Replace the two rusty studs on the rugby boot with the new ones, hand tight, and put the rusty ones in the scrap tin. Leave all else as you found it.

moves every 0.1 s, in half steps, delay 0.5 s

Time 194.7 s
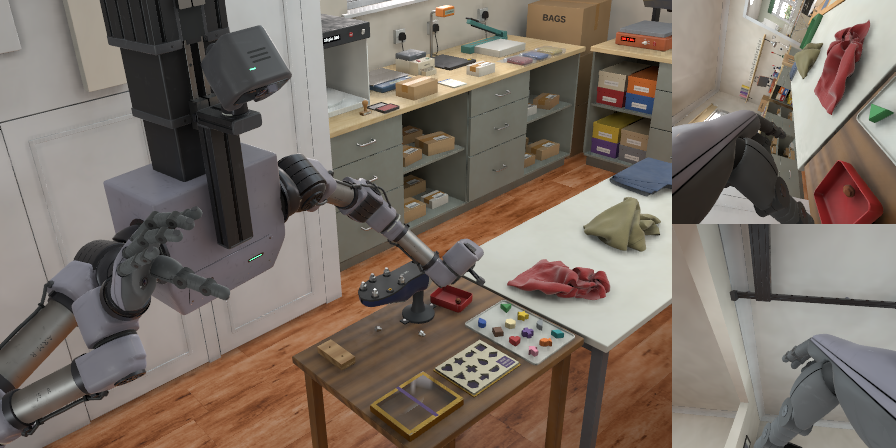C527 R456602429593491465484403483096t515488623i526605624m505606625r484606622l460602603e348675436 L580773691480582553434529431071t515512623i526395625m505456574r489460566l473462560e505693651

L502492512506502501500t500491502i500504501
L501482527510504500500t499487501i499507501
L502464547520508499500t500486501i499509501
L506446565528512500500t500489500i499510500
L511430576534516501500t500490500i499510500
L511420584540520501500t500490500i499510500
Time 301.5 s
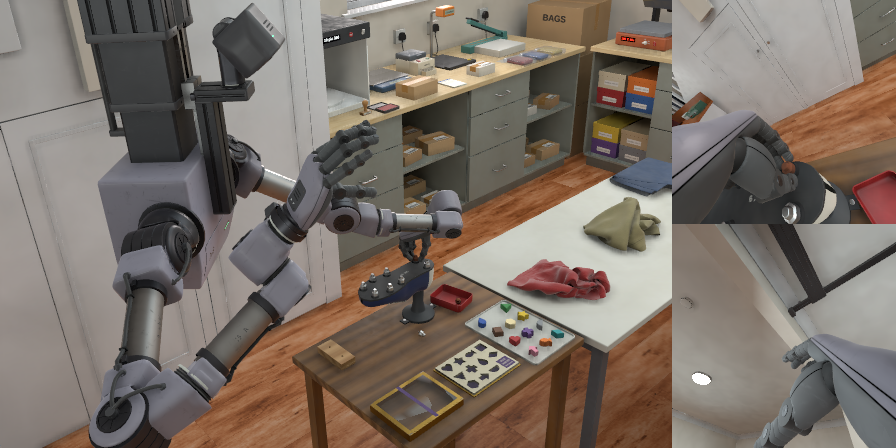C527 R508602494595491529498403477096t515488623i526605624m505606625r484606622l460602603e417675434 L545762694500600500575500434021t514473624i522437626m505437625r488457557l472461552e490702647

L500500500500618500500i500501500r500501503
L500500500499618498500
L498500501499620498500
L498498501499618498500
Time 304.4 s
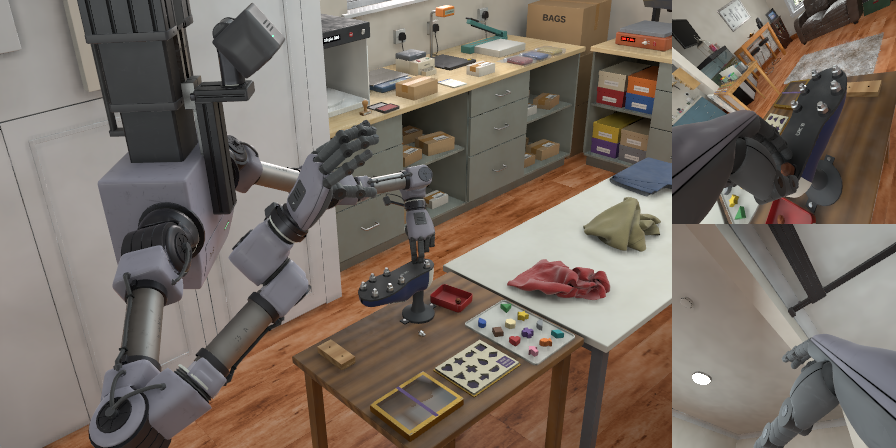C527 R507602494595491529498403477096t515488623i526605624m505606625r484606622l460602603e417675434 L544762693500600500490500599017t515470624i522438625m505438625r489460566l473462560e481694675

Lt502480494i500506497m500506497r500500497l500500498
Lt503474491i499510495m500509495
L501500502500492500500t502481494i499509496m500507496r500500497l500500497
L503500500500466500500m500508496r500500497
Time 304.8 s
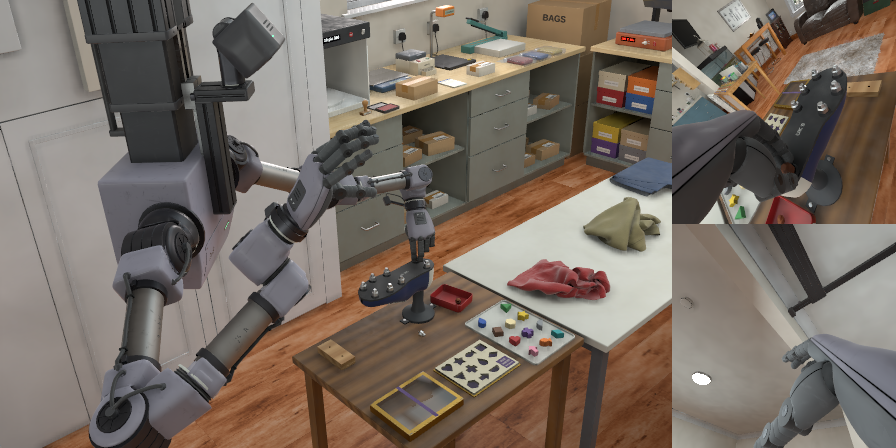C527 R507602494595491529498403477096t515488623i526605624m505606625r484606622l460602603e417675434 L544762693500600500490500599013t515471625i521443626m505442626r489460566l473462560e481694675

L501500502500442500500l500500498
L500500500502418499500t502480493i499511496m500509496r500500497l500500498
L501502502502396499500t503478491i499512495m500511495r500499497l500500498
L502500499500388497500t503476491i499513495m500511495l500500498
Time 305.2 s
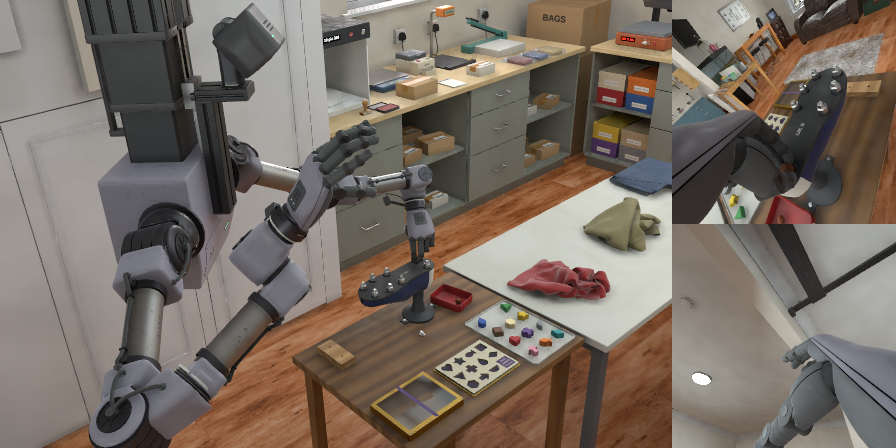C527 R508602494595491529498403477096t515488623i526605624m505606625r484606622l460602603e418675434 L544762693500600500488500599010t515467624i521442625m505442625r489460563l473462557e480695675

L502500499499392498500r500499498l500499498
L502500499499396498500m500512494r500499498l500499498
L502500499500398497500t505476490l500499498
L502500499502394499500
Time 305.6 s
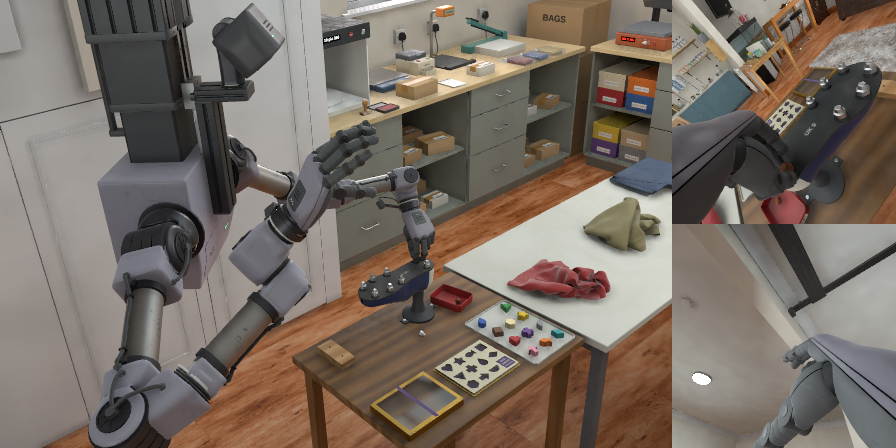C527 R507602494595491530498403477096t515488623i526605624m505606625r484606622l460602603e417675434 L544762693499600501438498579009t514466624i521442625m505441625r489459559l473462555e457704686

L502500499502390499500
L503500500502382499500t505477491r500499499l500499499
L501500502503380500500
L501500502501378502500
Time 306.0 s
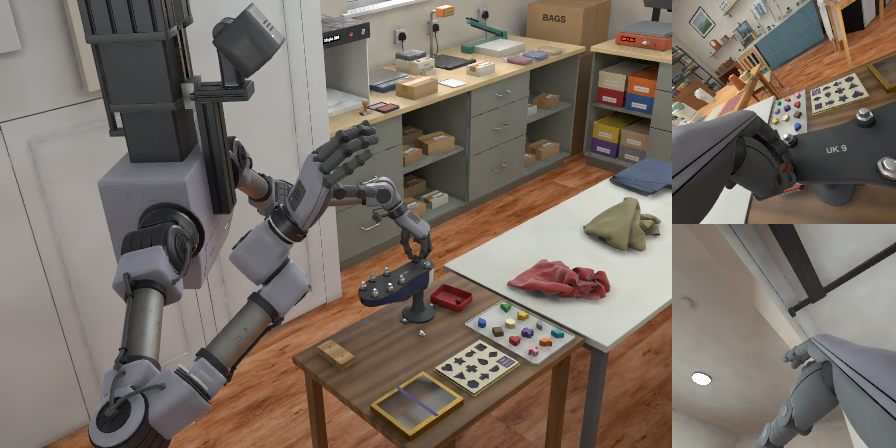C527 R508602494595491529498403477096t515488623i526605624m505606625r484606622l460602603e417675434 L544762693499600500403499523009t513466624i521443625m505441625r488458557l473461553e440709688

L501500502501376502500
L500500500503376503500
L500500500503378503500
L500500500503378503500
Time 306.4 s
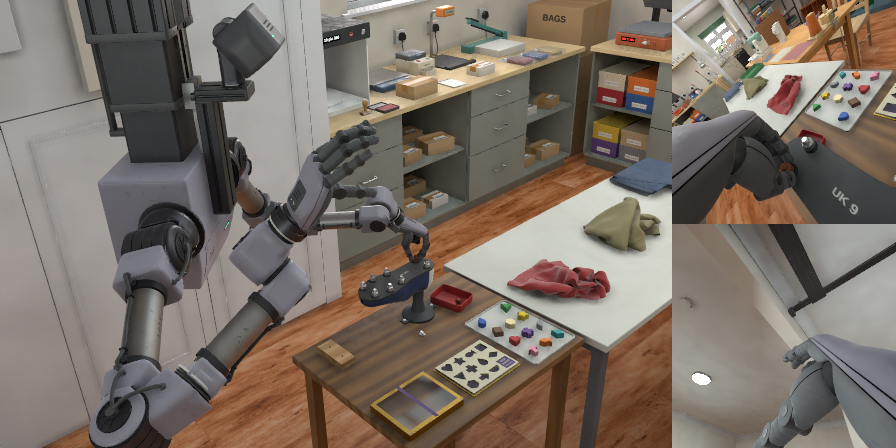C527 R507602494595491529498403477096t515488623i526605624m505606625r484606622l460602603e417675434 L544762693500600499421500439009t514466624i521442625m505442625r488457556l472460551e443721672

L500500500500380503500
L500500500500384503500
L499500498500398503500
L499500498500414503500
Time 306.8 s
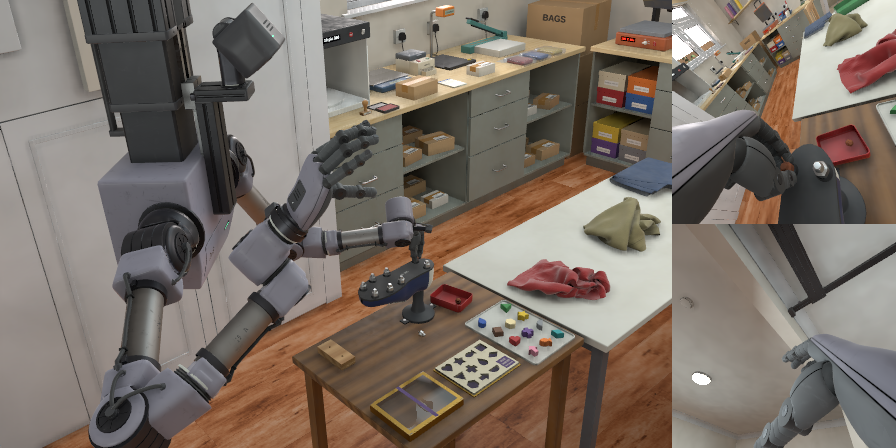C527 R507602494595491529497403477096t515488623i526605624m505606625r484606622l460602603e417675434 L545762693501600499486499401009t515466624i521442625m505442624r488457555l472460551e463722654

L499500498500442503500
L499500498500472503500
hold
hold
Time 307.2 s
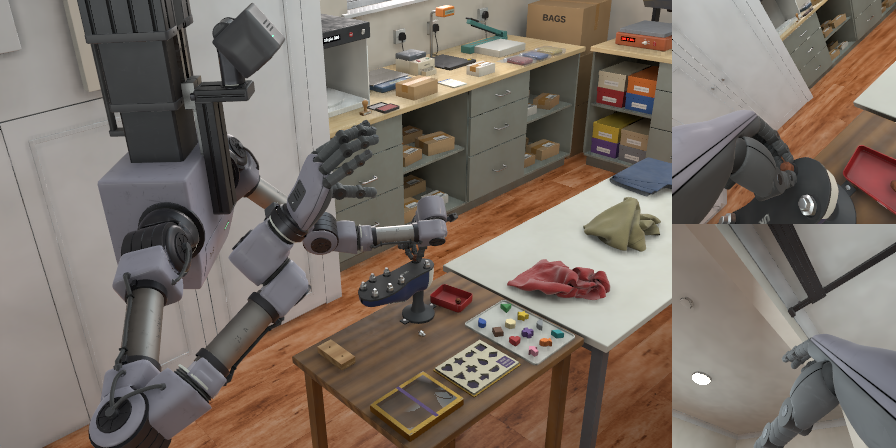C527 R507602494595491529497403477096t515488623i526605624m505606625r484606622l460602603e417675434 L545762694501600500570499429009t515466624i521442625m505442624r488457555l472460551e485707648

L500500497
Lt504478491m500510495
Lt502489497i499506498m500505498
L499500498500502500500t499500500i500501500m500501500
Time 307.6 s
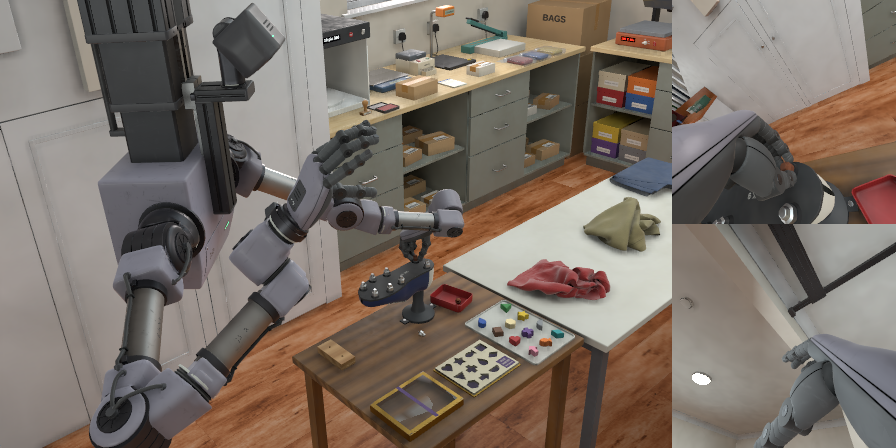C527 R508602494595491529498403477096t515488623i526605624m505606625r484606622l460602603e417675434 L544762694500600500586500450009t515466624i521442625m505442624r488457555l472460551e494695647

L499500498500504500500t500501500i500499500m500499500
L499500498500504500500
L499500498500506500500t500500499m500499500
L500500500500506500500t500501500i500499500m500498500
L500502500500524500500t500505500i501495500m500494500r500501501l500500501
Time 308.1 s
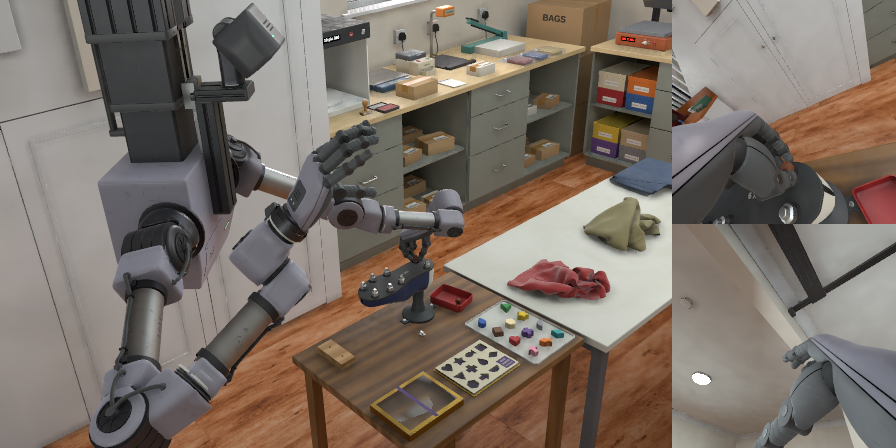C527 R508602494595491529498403477096t515488623i526605624m505606625r484606622l460602603e418675434 L544762694500600500586500449011t515467624i521441626m505441625r488457555l472460551e494696647

L503500500499556498500t500506500i501492499r500501505l500501504
L499502498500586500500t500503500i501494499m500496500r500503506l500501504
L499502498500606500500i500498500r500502507l500501505
L500502497500614500500r500501505l500501504
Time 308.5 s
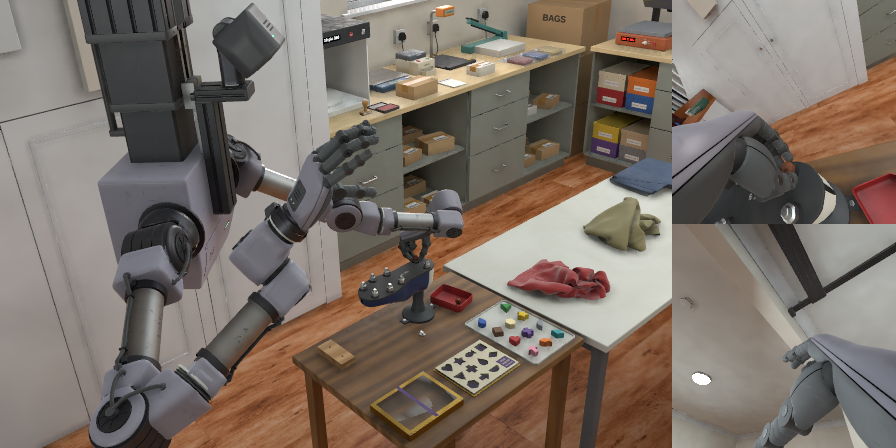C527 R508602494595491529498403477096t515488623i526605624m505606625r484606622l460602603e417675434 L544762694500600500584500446014t515469624i522440626m505440625r488457555l472460551e493698647

L500500500500618500500r500500504l500501504
L498500501499618498500
L500498500499618498500
L500498500499620498500
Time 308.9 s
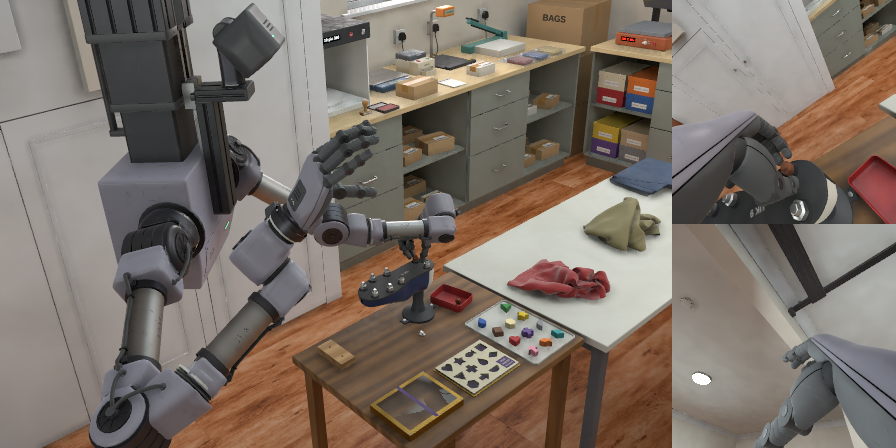C527 R507602494595491530498403477096t515488623i526605624m505606625r484606622l460602603e417675434 L545762693500600500543500410025t515473624i522433625m505434625r489460562l473461555e477715649

L500500500499620498500
L500500500499618498500
L500498500496616498500
L501498502496614498500
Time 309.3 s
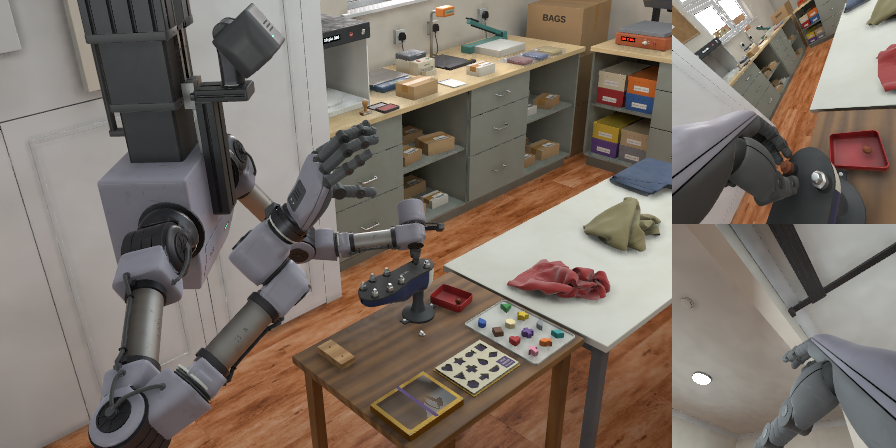C527 R508602494595491530498403477096t515488623i526605624m505606625r484606622l460602603e418675434 L544762693499600500461499408024t515473624i522433625m505434625r489460566l473462559e454724659

L501496504496608498500
L501498504497604500500
L501498504497602500500
L503496503497602500500
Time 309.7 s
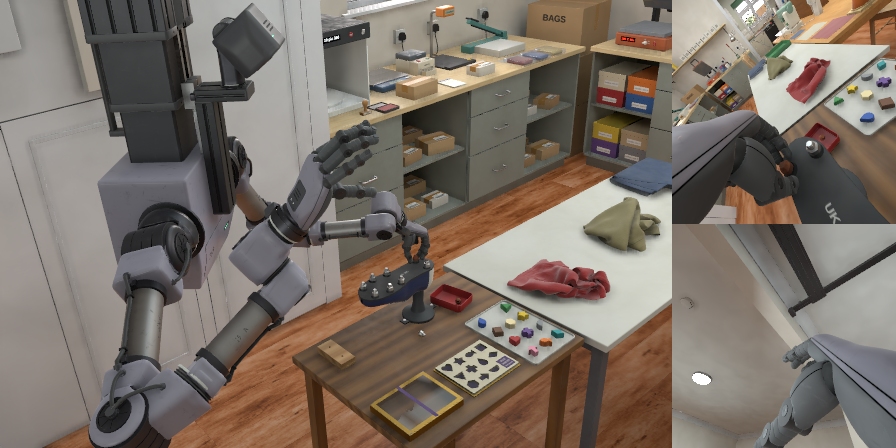C527 R507602494595491530498403477096t515488623i526605624m505606625r484606622l460602603e418675434 L544762693499600501409499460024t515473624i522433625m505434625r489460566l473462559e440717679

L501496504497608500500
L503496503496610501500
L503496500496598501500
L503496497496580501500
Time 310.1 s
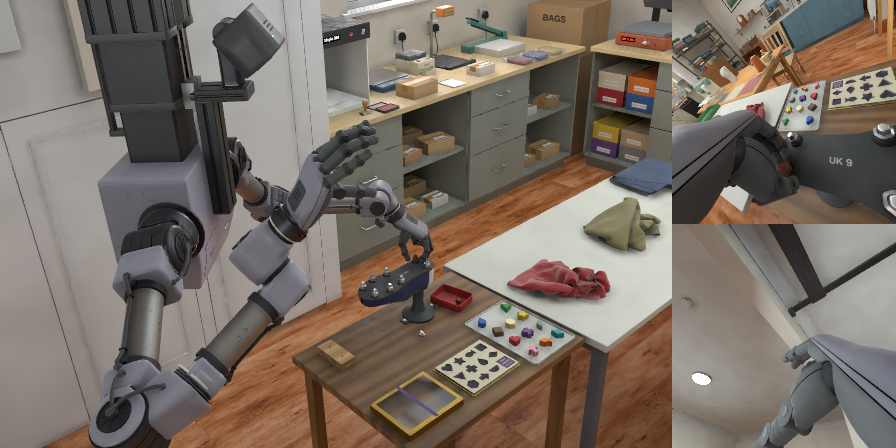C527 R507602494595491529498403477096t515488623i526605624m505606625r484606622l460602603e417675434 L544763693499600502410498543024t515473624i522433625m505434625r489460566l473462559e444707689

L499498496498558501500m500499501
L499496496500530503500
hold
hold
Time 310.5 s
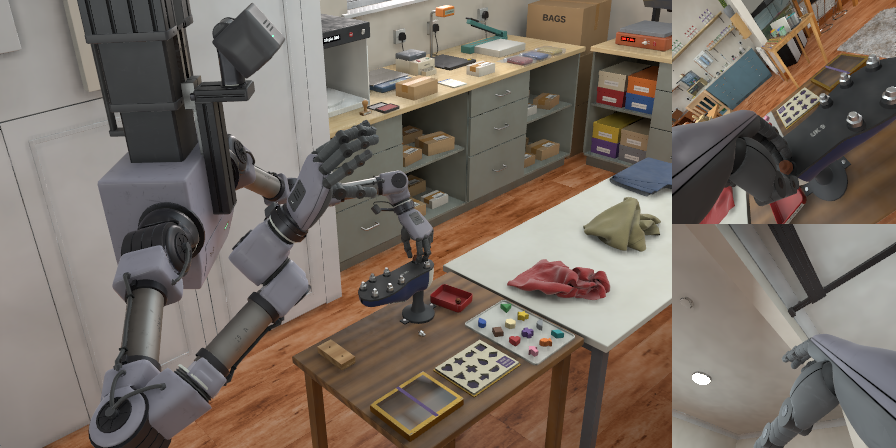C527 R508602494595491529497403477096t515488623i526605624m505606625r484606622l460602603e417675434 L544762694501600501464499593024t515473624i522433625m505435625r489460566l473462559e468701681

hold
Lt500497500i500503500m500504499
Lt500496500i500505500m500506499
Lt500496500i500505500m500506500
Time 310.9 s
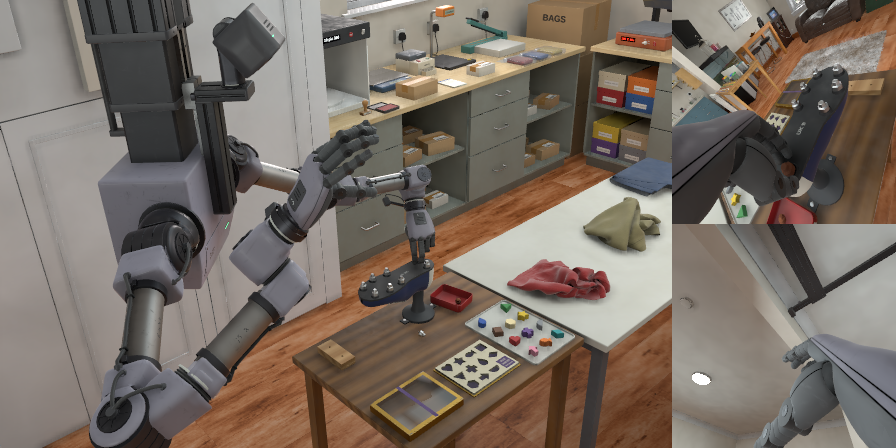C527 R508602494595491529497403477096t515488623i526605624m505606625r484606622l460602603e417675434 L544762693500600500490500600024t515473624i522433625m505434626r489460566l473462559e481694675

Lt500496500i499505500m500505500
Lt500496500i499505500m500505500
Lt500501500i499506500m500505500
Li499506500m500500499
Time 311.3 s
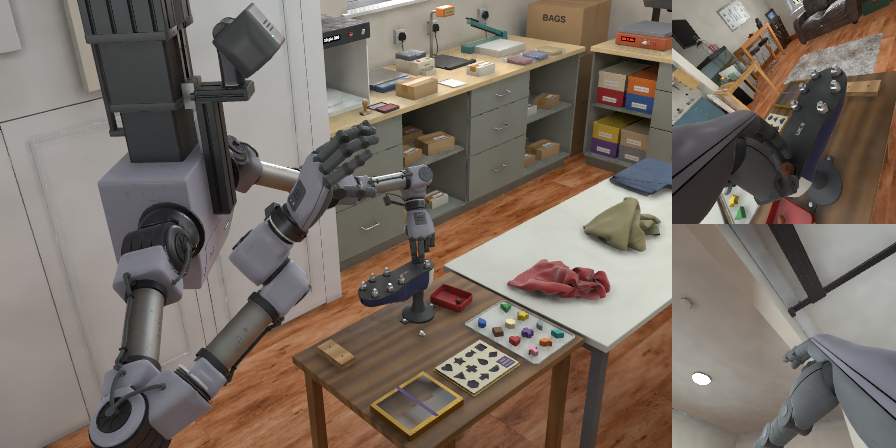C527 R507602494595491529498403477096t515488623i526605624m505606625r484606622l460602603e417675434 L544762693500600500490500600017t515470624i522437625m505438625r489460566l473462559e481694675

Lt500491497i500504498m500504497
Lt501480494i499507496m500507496r500500497l500500498
Lt502476492i499509495m500510496
L501500502500486500500t502482494i499508497m500508497r500500497l500500497
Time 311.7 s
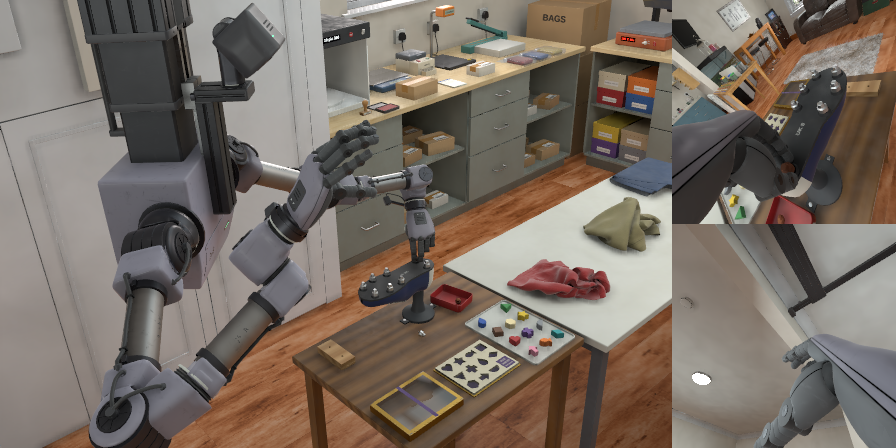C527 R507602494595491529498403477096t515488623i526605624m505606625r484606622l460602603e417675434 L544762693500600500490500600013t515470625i521442626m505442626r489460566l473462559e481694675

L501500502500460500500r500500497
L500500500500438500500t502482494i499509497m500509496l500500498
L500500500502414499500t502480493i499511496m500511495r500500497l500500498
L500500500500394500500t503478491i499513495m500512494r500499497l500500498
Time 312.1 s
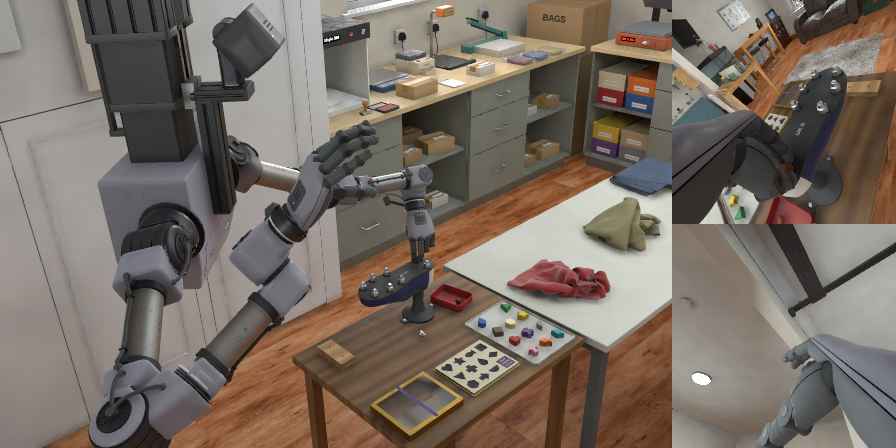C527 R508602494595491529498403477096t515488623i526605624m505606625r484606622l460602603e417675434 L544762693500600500489500599010t515467624i521442625m505442625r489460563l473462557e481694675

L499500498499388498500t503477491m500512494l500499498
L502500499499392498500m500513494r500499498l500499498
L500500497500394497500r500499498l500499498
L500500497502394499500
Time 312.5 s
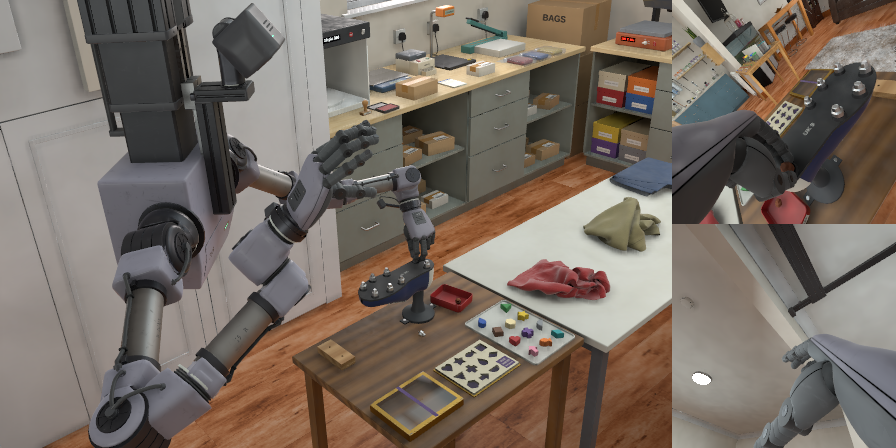C527 R508602494595491530498403477096t515488623i526605624m505606625r484606622l460602603e417675434 L544762693499600501442498582009t515466624i521442625m505442625r489460560l473462555e463703683

L502500499502394499500
L502500499502388499500r500499499l500499499
L502500499502380499500
L500500500500378500500
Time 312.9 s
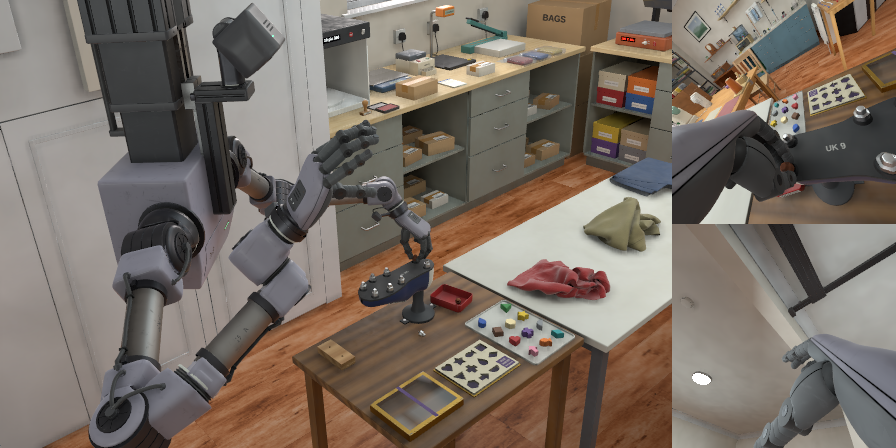C527 R508602494595491529498403477096t515488623i526605624m505606625r484606622l460602603e417675434 L544762693499600500402499518009t514466624i521442625m505442625r488458557l473461552e442708689

L500500500501378502500
L500500500501376502500
L500500500501378502500
L500500500501380502500
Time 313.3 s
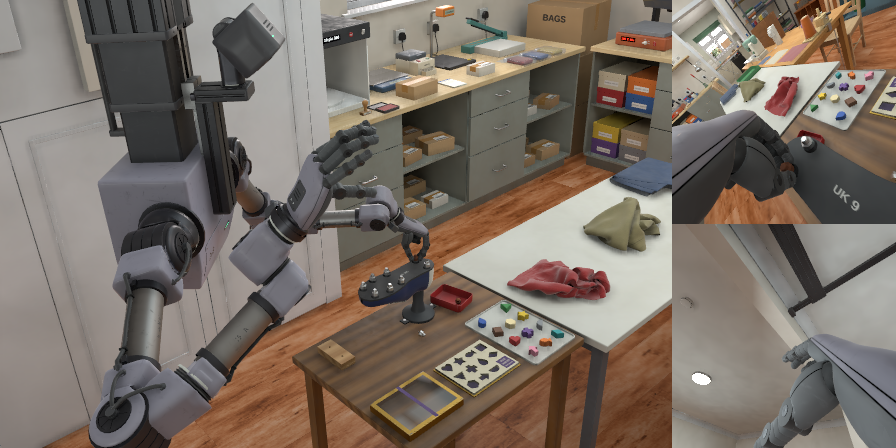C527 R507602494595491529498403477096t515488623i526605624m505606625r484606622l460602603e417675434 L544762693500600499419499442009t514466624i521442625m505442625r488457556l472460551e441720675

L500500500503378503500
L500500500503376503500
L499500498500382503500
L499500498498402501500
